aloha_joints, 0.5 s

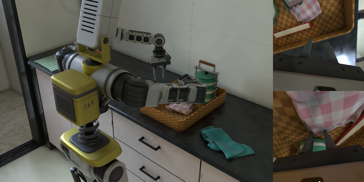R joints 73 17 -96 65 57 -50 -133, 622 -67 32, 50 13 -86, -26 97 0, 30. L joints 97 19 -105 69 106 -79 -72, 533 88 166, -4 -8 -100, -87 49 0, 36. Torso joints 480. Base. Camera -664 -962 962, 61 63 -48, 71 -70 -2
[1.698, 0.337, -1.831, 1.201, 1.849, -1.384, -1.265, 0.33, 1.277, 0.302, -1.680, 1.132, 0.989, -0.865, -2.329, 0.27, 0.480, 0.000, 0.000, 0.000]

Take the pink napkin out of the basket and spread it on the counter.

[1.698, 0.337, -1.831, 1.201, 1.849, -1.384, -1.265, 0.33, 1.261, 0.294, -1.683, 1.111, 0.984, -0.843, -2.341, 0.18, 0.480, 0.000, 0.000, 0.000]
